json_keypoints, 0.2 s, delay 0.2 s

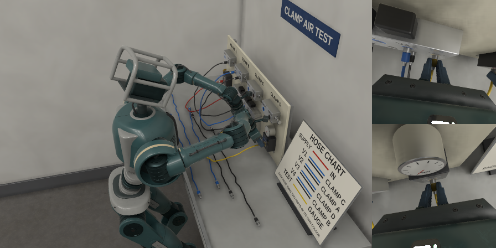R 578 65 97, 50 -1 -86, 0 -100 1, 13. L 579 244 109, 50 0 -87, 0 -100 -1, 13. Base. Camera -59 -1251 1228, 16 80 -58, 97 -23 -4
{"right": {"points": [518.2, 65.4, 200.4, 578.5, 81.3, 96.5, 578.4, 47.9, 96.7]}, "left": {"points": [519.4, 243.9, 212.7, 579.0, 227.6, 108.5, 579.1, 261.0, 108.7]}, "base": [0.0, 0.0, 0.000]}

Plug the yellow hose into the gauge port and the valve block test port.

{"right": {"points": [512.2, 64.9, 198.6, 574.7, 75.0, 96.2, 574.8, 55.0, 96.2]}, "left": {"points": [513.8, 244.0, 210.1, 575.5, 233.7, 107.2, 575.6, 254.0, 107.2]}, "base": [1.0, 0.1, -0.001]}
